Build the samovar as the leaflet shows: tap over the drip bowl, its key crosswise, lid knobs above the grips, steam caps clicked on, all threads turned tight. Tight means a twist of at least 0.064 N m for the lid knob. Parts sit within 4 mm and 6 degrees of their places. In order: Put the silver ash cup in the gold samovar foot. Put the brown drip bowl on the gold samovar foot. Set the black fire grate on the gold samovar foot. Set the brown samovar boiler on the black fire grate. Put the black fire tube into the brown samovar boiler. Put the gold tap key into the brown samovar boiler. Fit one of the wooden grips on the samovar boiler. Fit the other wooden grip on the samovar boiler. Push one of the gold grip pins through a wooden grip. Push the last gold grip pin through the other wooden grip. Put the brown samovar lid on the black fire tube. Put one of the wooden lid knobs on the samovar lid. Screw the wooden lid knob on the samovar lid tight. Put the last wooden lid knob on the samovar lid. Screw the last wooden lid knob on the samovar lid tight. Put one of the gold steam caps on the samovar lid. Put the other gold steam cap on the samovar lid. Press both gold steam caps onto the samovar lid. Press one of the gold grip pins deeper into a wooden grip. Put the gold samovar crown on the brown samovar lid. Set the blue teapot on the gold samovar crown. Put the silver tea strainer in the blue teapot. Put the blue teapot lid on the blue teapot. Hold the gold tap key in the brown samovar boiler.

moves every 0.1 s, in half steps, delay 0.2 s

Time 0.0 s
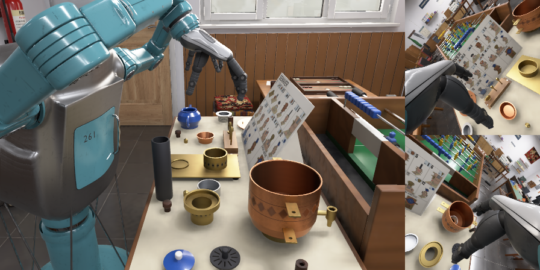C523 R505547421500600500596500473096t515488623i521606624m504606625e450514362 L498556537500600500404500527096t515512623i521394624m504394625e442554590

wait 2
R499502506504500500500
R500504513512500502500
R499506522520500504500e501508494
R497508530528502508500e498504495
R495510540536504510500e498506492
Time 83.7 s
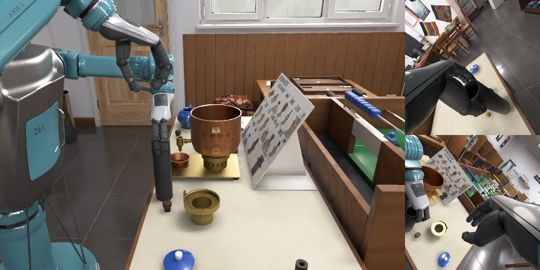C523 R470537403508600503595492531023t515528624i524566625m506566625e405533348 L469589443501600496485504599045t515483625i524423626m506423626e443557535

Lt502476494i499509498m500508497
Lt502475494i499512498m500511497
L500498500t502474493i499516497m500515496
L500494500
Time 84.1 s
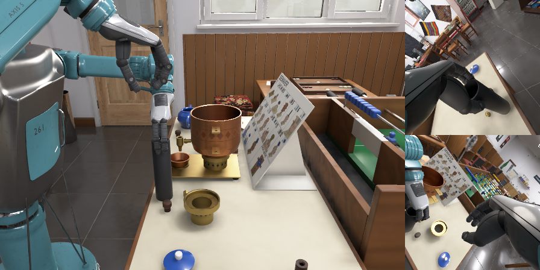C523 R470537403508600503595492531023t515528624i524566625m506566625e405533348 L469589443501600496485504599043t516480624i524423625m506422625e443557535

L500488500
L500478500i498514498m499513497
L500472500t501476494i498513498
L500462500t501477495m500512497
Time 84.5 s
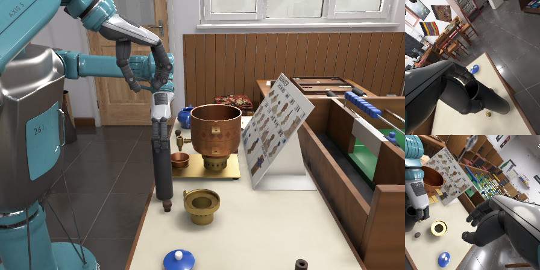C523 R470537403508600503595492531023t515528624i524566625m506566625e405533348 L469587443501600496485504599042t515481624i524424625m506423625e443556535

L500460500t501479495i499512498m500511497
L500472500t501480495i499511498
Lt501481496m500510497
Li499510498
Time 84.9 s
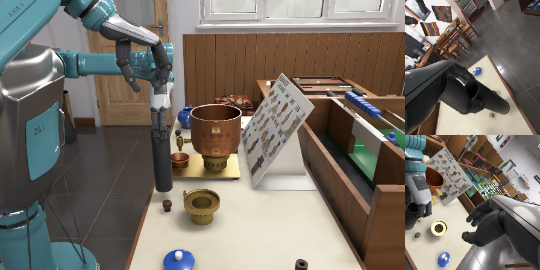C523 R470537403508600503595491531023t515528624i524566625m506566625e405533348 L469580443501600496485504599043t515481624i524424625m506423625e443552534

hold
L500496500500498500500t501479496
L504476505500494500500i499510498
L511450513500490500500e499464506
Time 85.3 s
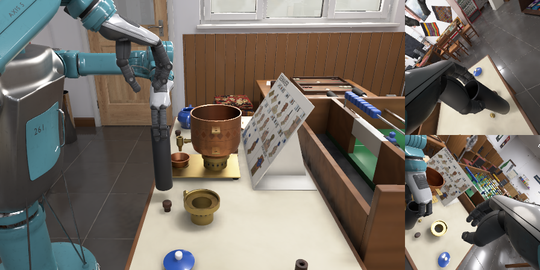C523 R470537403508600503595492531023t515528624i524566625m506566625e405533348 L469579443501600496484504599043t515482624i524424625m506424625e443552534

L517426520500486500500e498450508
L520412522500482500500e496444507
L521406525500478500500
L524402527500478500500
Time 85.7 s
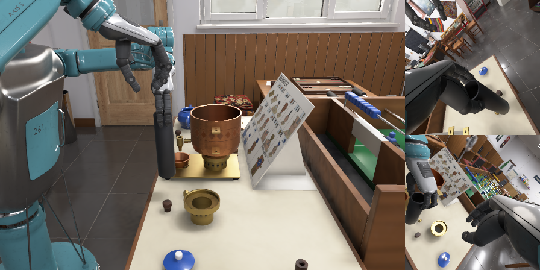C523 R470537403508600503595492531023t515528624i524566625m506566625e405533348 L473564448501600496473504596043t515482624i524424625m506424625e443543536

L529402531500478500500
L531406535500480500500
L536412539500478500500
L541416547500478500500t502479495
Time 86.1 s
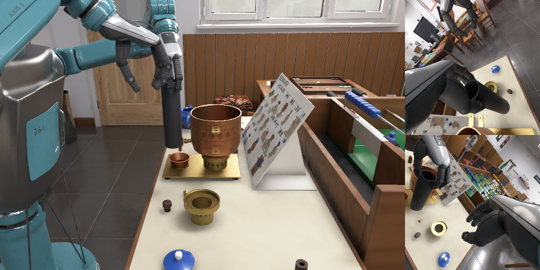C523 R470537403508600503595491531023t515528624i524566625m506566625e406533348 L479544455501600496458504591043t515482624i524424625m506424625e441531536

L548424555500478500500
L554434560501478498500
L561446564501478498500t503478495
L564454568500480500500i499511498
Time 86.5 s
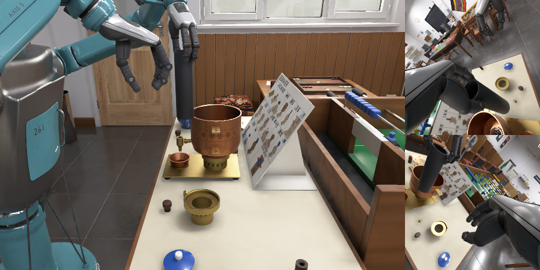C523 R470537403508600503595492531023t515528624i524566625m506566625e406533348 L490529466502600496444504583043t515482624i524424625m506424625e438522534

L564464572502480501500t502478495
L564478572501478498500
L554512560501478498500
L542546545501480498500
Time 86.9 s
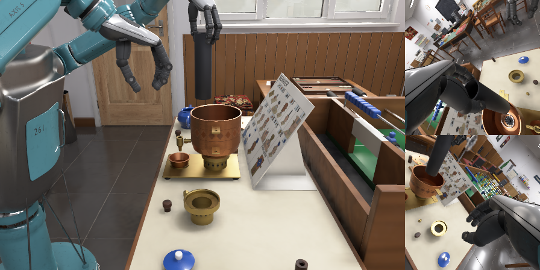C523 R470537403508600503595492531023t515528624i524566625m506566625e406533348 L502523479502600496433504575043t516482624i524424625m506424625e435515529

L525560525503486499500e514538550
L509554509500490500500e508532549
L498532499
hold
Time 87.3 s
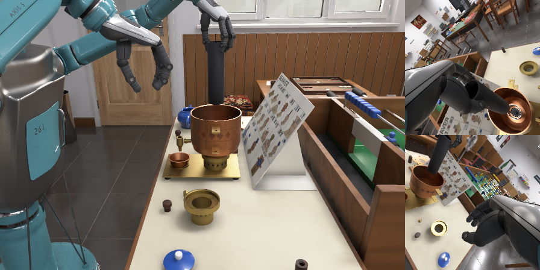C523 R470537403508600503595492531023t515528624i524566625m506566625e405533348 L508533486502600497426504567043t516482624i524424625m506424625e438522538

hold
hold
hold
hold
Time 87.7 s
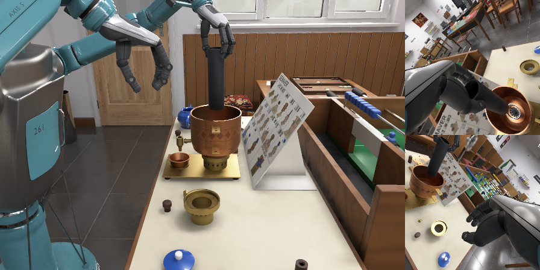C523 R470537403508600503595492531023t515528624i524566625m506566625e405533348 L507535485502600497425504566043t516482624i524424625m506424625e438523539

L501524498
L502550496500502500500
L503570499
L500576500
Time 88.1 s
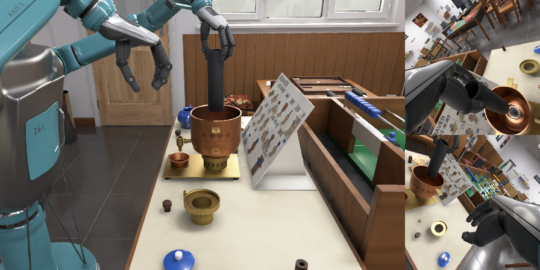C523 R470537403508600503595491531023t515528624i524566625m506566625e405533348 L508540485502600497425504567043t516482624i524424625m506424625e439526541

L498578499
L498572499e500538530
L498560499
L500546500
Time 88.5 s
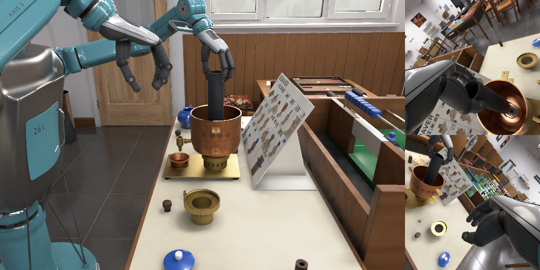C523 R470537403508600503595492531023t515528624i524566625m506566625e405533348 L508558485502600497426504567043t516482624i524424625m506424625e440536548

L500530500
L500520500
L498512499
L500510500
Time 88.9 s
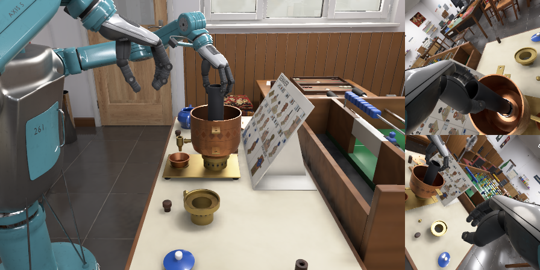C523 R470537403508600503595492531023t515528624i524566625m506566625e405533348 L508564485502600497426504567043t516482624i524424625m506424625e440540550

L500512500
L500512500
L500514500
L499516502
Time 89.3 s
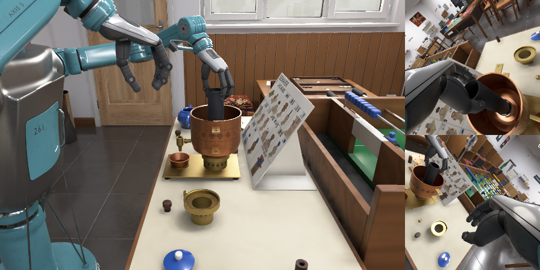C523 R470537403508600503595492531023t515528624i524566625m506566625e405533348 L508567485502600497426504567043t516482624i524424625m506424625e440542551

L499518502
L500518500
L500514500
L500512500
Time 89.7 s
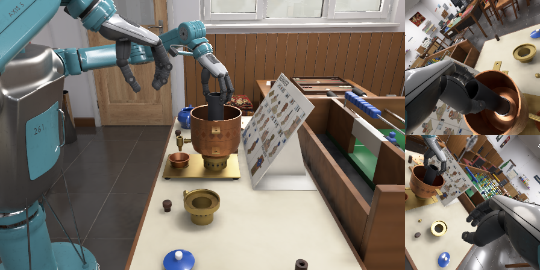C523 R470537403508600503595492531023t515528624i524566625m506566625e405533348 L508571485502600497426504567043t516482624i524424625m506424625e440544552

hold
L498502499
hold
hold
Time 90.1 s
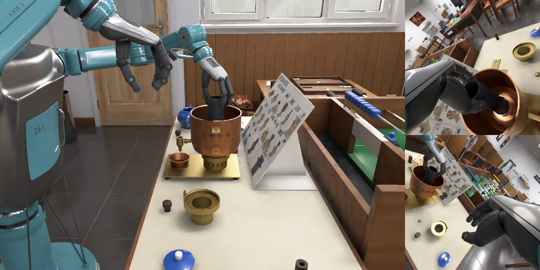C523 R470537403508600503595492531023t515528624i524566625m506566625e405533348 L508572485502600496426504567044t515483625i524424625m506423625e440545552

Lt501483497i499508499m500507499
L500500500t500494500i500503500m500503500
Lt500501500i500499500m500499500
Lt500501500i500499500
Lt500501500i500498500m500498500
Lt500502500i500498500m500498500
Lt500507500i500494500m500494500
Li500493500m500493500
Li500496500m500496500
hold
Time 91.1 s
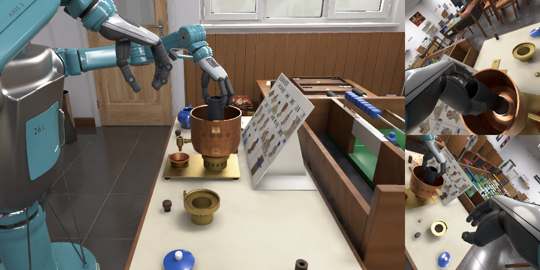C523 R470537403508600503595492531023t515528624i524566625m506566625e405533348 L508573485502600497426504567057t515489625i524417625m506417625e440545552

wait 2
L500496500
L500480500
L500464500
L500456500
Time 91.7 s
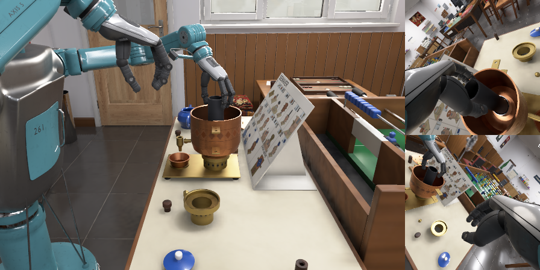C523 R470537403508600503595492531023t515528624i524566625m506566625e405533348 L508571485502600497426504567060t515491625i524416625m506415625e440544552

L500458500
L500474500
L500490500
hold
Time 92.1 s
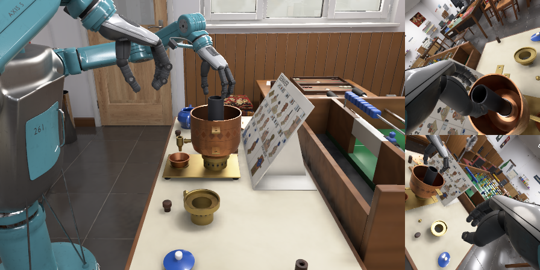C523 R470537403508600503595491531023t515528624i524566625m506566625e405533348 L508563485502600497426504567060t515491625i524416625m506415625e440540550

hold
L505500521499494497500t500494500i499506500m500506500e495494518
L512500545499488497500t500488500i499511500m500511500
L518502568497484496500t500488500i500512500m500512500
L520506581497480496500t500489500i500512500m500512500
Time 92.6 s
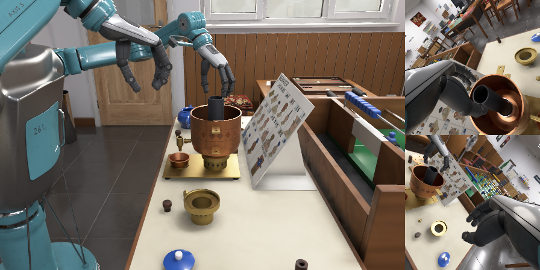C523 R470537403508600503595492531023t515528624i524566625m506566625e405533348 L508563488503600497424505565054t515488625i524419625m506419625e439539553

L524514592497478496500t500490500m500511500
L524520596496476495500t500496500i500506500m500505500
L524528599497476494500t500495500i500504500m500504500
L524534596498476495500t500495498i500504499m500503499e475516548
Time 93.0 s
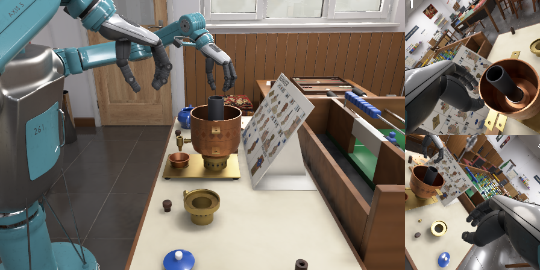C523 R470537403508600503595491531023t515528624i524566625m506566625e405533348 L513565505506600495415508553026t515474625i524432626m506434625e435543564

L522542591498474495500t500497500i500501500m500501500e475516543
L522548586498474495500e475522539
L519560583498476495500
L520568578499476493500
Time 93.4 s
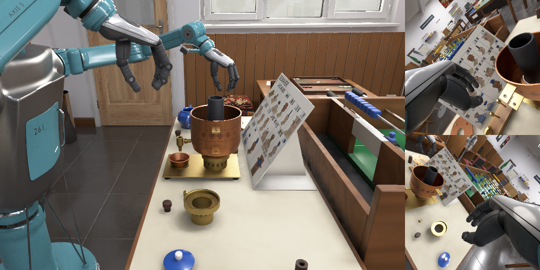C523 R470537403508600503595491531023t515528624i524566625m506566625e405533348 L518573525512599495408513536019t516470624i524436625m506436625e430547573

L516576567499474493500
L514582555499474493500
L509588539501476494500
L505588525500478496500
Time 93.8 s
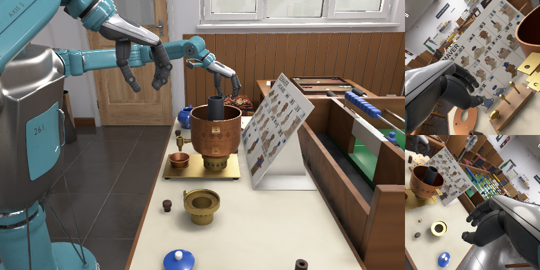C523 R470537403508600503595491531023t515528624i524566625m506566625e405533348 L523587541517598496403517518020t516470625i524435626m506436625e426555578

L503576511500484496500e496528500
L501560503
L499534497501496498500
L498514499500498500500
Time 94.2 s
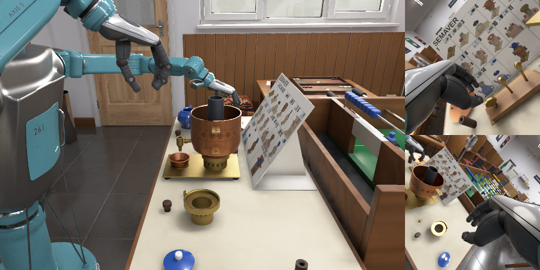C523 R470537403508600503595492531023t515528624i524566625m506566625e405533348 L524604545520598498402521505020t516470625i524435626m506436625e424561579

L500500500
hold
hold
hold
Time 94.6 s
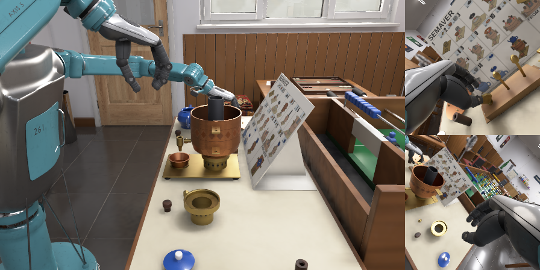C523 R470537403508600503595492531023t515528624i524566625m506566625e405533348 L524607545521598499402521504020t516470625i524435626m506436625e424562579

hold
L502498501
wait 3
L503520499
L504538500
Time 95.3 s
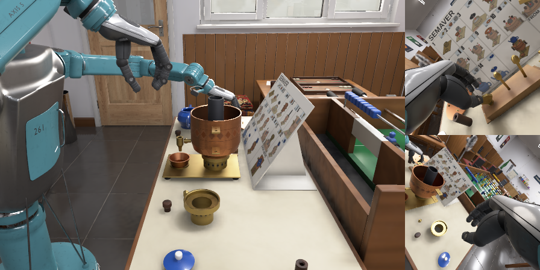C523 R470537403508600503595492531023t515528624i524566625m506566625e405533348 L524607545521598499402521504020t516470625i524435626m506436625e425562578

L502546501
L500538500
L500530500
L501520498
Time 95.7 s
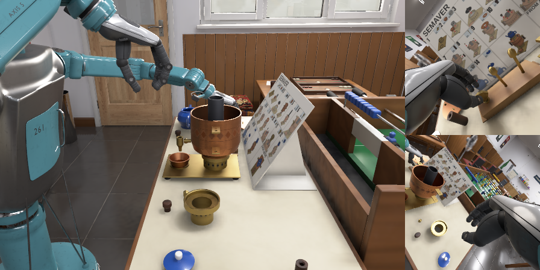C523 R470537403508600503595492531023t515528624i524566625m506566625e406533348 L525614545520598499402520504020t516470625i524435626m506436625e425565577

L500512500
L500506500
hold
hold
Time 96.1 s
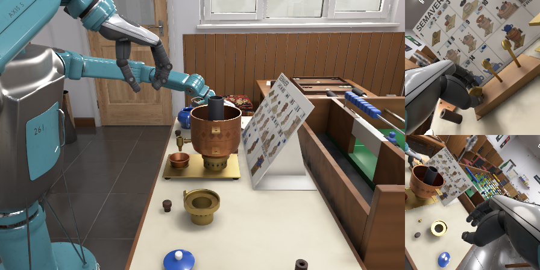C523 R470537403508600503595492531023t515528624i524566625m506566625e405533348 L525618545521598499402521504020t516470625i524435626m506436625e425567577

hold
Lt500494500i500506500m500505500
hold
Lt500494500i500506500m500505500
Lt500494500i500506500m500505500
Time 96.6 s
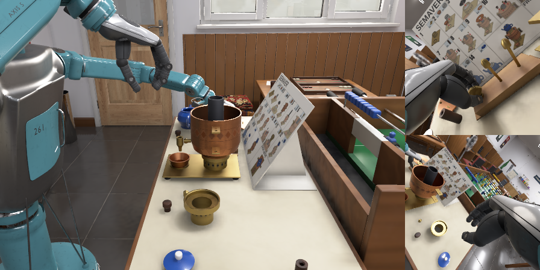C523 R470537403508600503595492531023t515528624i524566625m506566625e405533348 L525618545521598499402521504012t516466625i524439626m506439626e425567576

Lt499494500i500506500m500505500
Lt499494500i500507500m500506500
L500498500t500496499i500503499m500501499
L500494500t501490497i499504498m500503498
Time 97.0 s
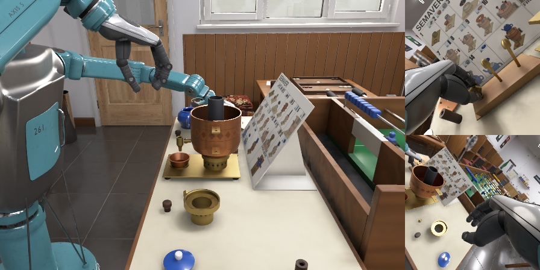C523 R470537403508600503595492531023t515528624i524566625m506566625e405533348 L525618545521598499402521504003t515462626i525445627m507444626e425567576

L500486500t502483494i498506497m499506497
L500472500t502480492i497508496m499508496
L500462500t502482493
L500454500
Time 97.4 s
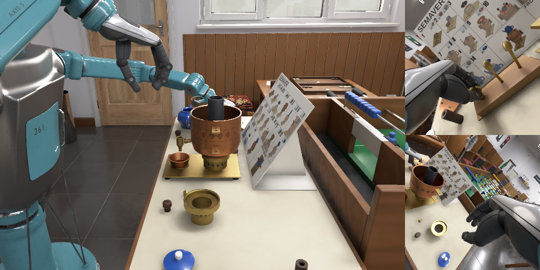C523 R470537403508600503595492531023t515528624i524566625m506566625e405533348 L525614545521598499402521504001t515460625i524445626m506444626e425566577

L500460500
L500478500e501484503
hold
hold
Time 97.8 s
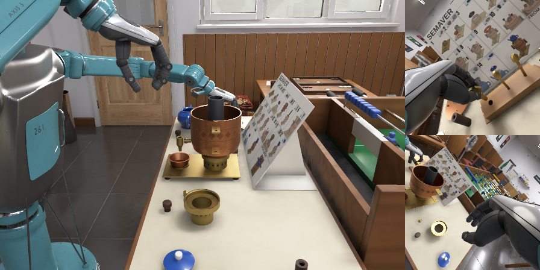C523 R470537403508600503595492531023t515528624i524566625m506566625e405533348 L525608545521598499402521504001t515460625i523445625m506444625e425562578

hold
hold
L480494496501500498500
L456488490
L433480480501500498500
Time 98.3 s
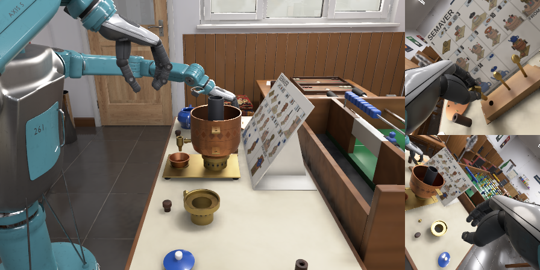C523 R470537403508600503595492531023t515528624i524566625m506566625e405533348 L524608545521598499402521504001t515460625i523445625m506444625e424562579

L422476472501500498500
L415472464501502498500
L413468454501502498500
L418468445501500498500e482486517
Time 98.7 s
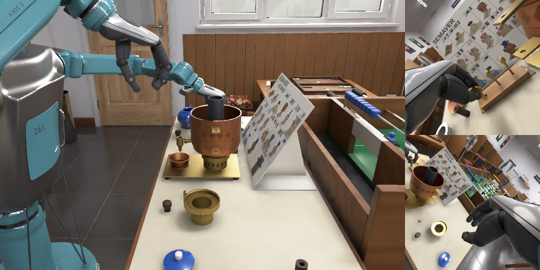C523 R470537403508600503595492531023t515528624i524566625m506566625e405533348 L508603540523597500403523505001t515460625i523445625m506444625e416561587

L425468437501500498500
L431464429501502498500
L437460423501502498500
L445458421501502498500
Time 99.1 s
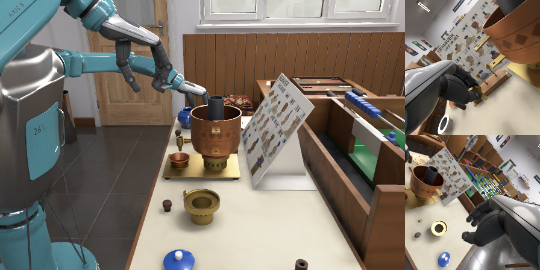C523 R470537403508600503595492531023t515528624i524566625m506566625e405533348 L493597529525597500403525505001t515460625i523445625m506444625e414559589

L451456417
L460454413501500498500e557482449
L467452412502500496500e561476437
L474452412e562474426
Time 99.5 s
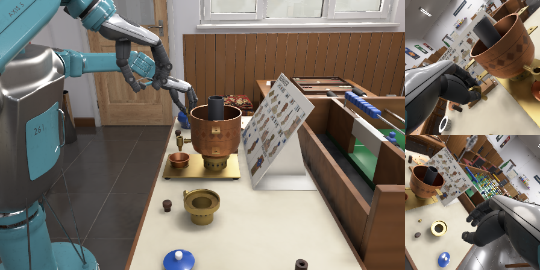C523 R470537403508600503595492531023t515528624i524566625m506566625e406533348 L481588512527596501404527506001t515460625i523445625m506444625e423557581

L480456410501502498500e558478420
L486482416501502498500e548490422
L491512427501502498500e537504431
L496536457e519518460
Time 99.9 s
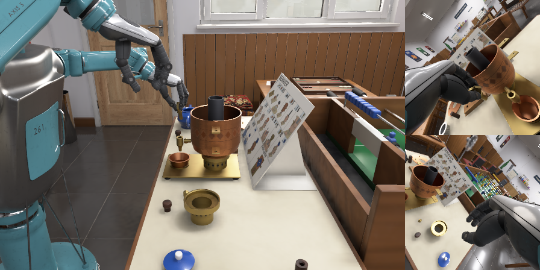C523 R470537403508600503595492531023t515528624i524566625m506566625e405533348 L476578494529596501405529507001t515460625i523445625m506444625e435553565

L498548483501500498500e505526487
L499532497
hold
L500502500
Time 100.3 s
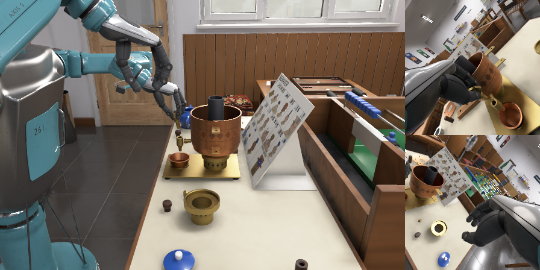C523 R470537403508600503595492531023t515528624i524566625m506566625e406533348 L475586486530595502405530507001t515460625i523445625m506444625e437557560

hold
hold
hold
L500512500499502497500
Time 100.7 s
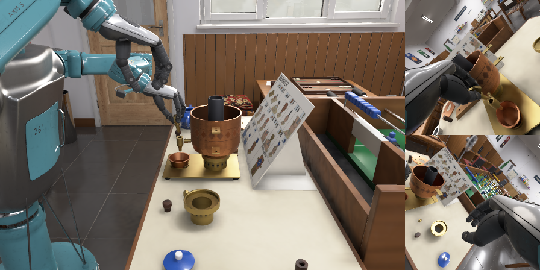C523 R470537403508600503595492531023t515528624i524566625m506566625e405533348 L475586486530595502405530507001t515460625i523445625m506444625e437557560

L500522500500504496500
L500522500
L499512497
L498510499
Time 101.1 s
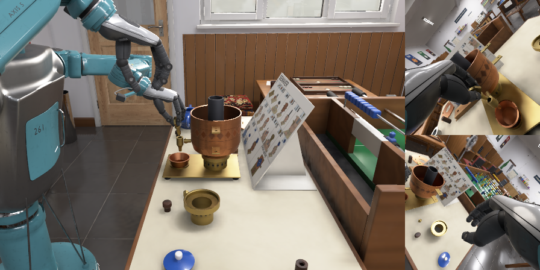C523 R470537403508600503595492531023t515528624i524566625m506566625e405533348 L476590486532595502406532509001t515460625i523445625m506444625e436559561

L500510500
L500508500
L503506499
L507508499
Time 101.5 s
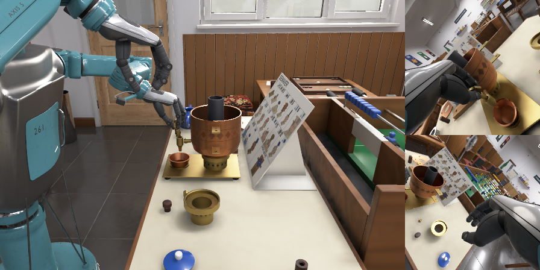C523 R470537403508600503595492531023t515528624i524566625m506566625e405533348 L476592486532595502406532509001t515460625i523445625m506444625e436560561

L513510500
L513510500
L509512500
L504514500
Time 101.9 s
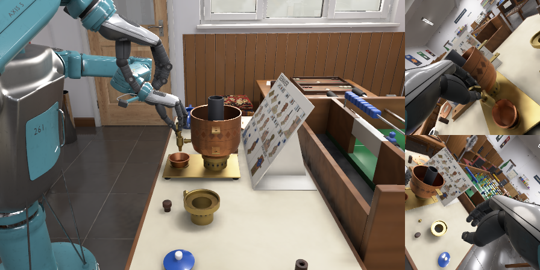C523 R470537403508600503595491531023t515528624i524566625m506566625e405533348 L478594486532595501406532509001t515460625i523445625m506444625e436561561

L504514500501500498500
L504512500
L504510500
hold
